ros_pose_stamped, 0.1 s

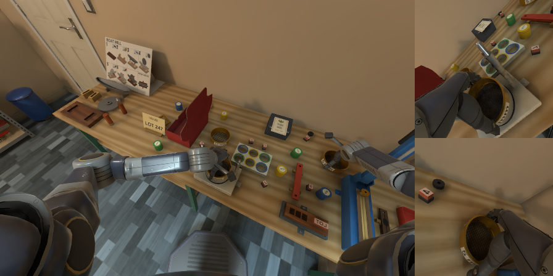R 534 -591 25, 0 0 -100, 60 -80 0, 96, tips 15 -23 116, 21 118 117, 4 118 118, -13 118 115, -27 112 97. L 423 -19 90, -2 3 -100, -86 51 3, 96, tips 15 12 123, 21 -110 121, 4 -109 125, -12 -106 122, -28 -103 103. Base. Camera 108 4 713, 60 5 -80, 8 -100 0
right_pose: {position: {x: 0.5345, y: -0.5906, z: 0.0255}, orientation: {x: -0.949, y: -0.316, z: 0.000, w: 0.002}}
right_gripper: {position: 0.0960}
right_thumb: {thumb_x: 0.0155, thumb_y: -0.0231, thumb_z: 0.1162}
right_index: {index_x: 0.0210, index_y: 0.1176, index_z: 0.1171}
right_middle: {middle_x: 0.0041, middle_y: 0.1177, middle_z: 0.1184}
right_ring: {ring_x: -0.0127, ring_y: 0.1183, ring_z: 0.1146}
right_little: {little_x: -0.0272, little_y: 0.1119, little_z: 0.0968}
left_pose: {position: {x: 0.4229, y: -0.0192, z: 0.0903}, orientation: {x: 0.495, y: -0.868, z: -0.016, w: 0.001}}
left_gripper: {position: 0.0960}
left_thumb: {thumb_x: 0.0154, thumb_y: 0.0125, thumb_z: 0.1225}
left_index: {index_x: 0.0214, index_y: -0.1103, index_z: 0.1212}
left_middle: {middle_x: 0.0044, middle_y: -0.1093, middle_z: 0.1250}
left_ring: {ring_x: -0.0119, ring_y: -0.1056, ring_z: 0.1220}
left_little: {little_x: -0.0283, little_y: -0.1034, little_z: 0.1028}
base: {forward: 0.0000, left: 0.0000, turn_left: 0.000}

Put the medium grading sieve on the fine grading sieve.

right_pose: {position: {x: 0.5344, y: -0.5908, z: 0.0258}, orientation: {x: -0.949, y: -0.316, z: 0.000, w: 0.002}}
right_thumb: {thumb_x: 0.0155, thumb_y: -0.0191, thumb_z: 0.1192}
right_index: {index_x: 0.0210, index_y: 0.1118, index_z: 0.1199}
right_middle: {middle_x: 0.0041, middle_y: 0.1129, middle_z: 0.1213}
right_ring: {ring_x: -0.0127, ring_y: 0.1135, ring_z: 0.1175}
right_little: {little_x: -0.0282, little_y: 0.1013, little_z: 0.1034}
left_pose: {position: {x: 0.4228, y: -0.0191, z: 0.0888}, orientation: {x: 0.495, y: -0.868, z: -0.018, w: 0.002}}
left_thumb: {thumb_x: 0.0154, thumb_y: 0.0126, thumb_z: 0.1225}
left_index: {index_x: 0.0213, index_y: -0.1109, index_z: 0.1212}
left_middle: {middle_x: 0.0044, middle_y: -0.1099, middle_z: 0.1250}
left_ring: {ring_x: -0.0119, ring_y: -0.1066, ring_z: 0.1220}
left_little: {little_x: -0.0282, little_y: -0.1034, little_z: 0.1028}
base: {forward: -0.0001, left: 0.0001, turn_left: 0.000}
